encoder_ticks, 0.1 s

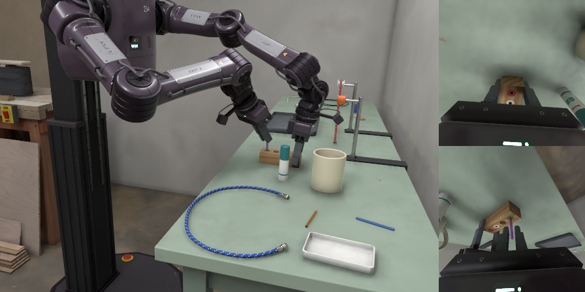R joints 53 23 -66 98 -61 -37 86, 509 69 79, 36 44 -82, -77 64 0, 12. L joints 87 -10 -139 28 -66 45 -45, 605 71 22, -14 0 -99, -2 -100 0, 45. Torso joints 738. Base. Camera 710 -1004 391, -29 91 -30, 95 31 2
2656,2311,1298,3161,1360,1622,3031,12,3042,1930,469,2372,1292,2562,1540,45,738,0,0,2048

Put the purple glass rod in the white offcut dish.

2656,2312,1299,3161,1359,1623,3031,8,3041,1929,467,2371,1293,2566,1539,35,738,0,0,2048
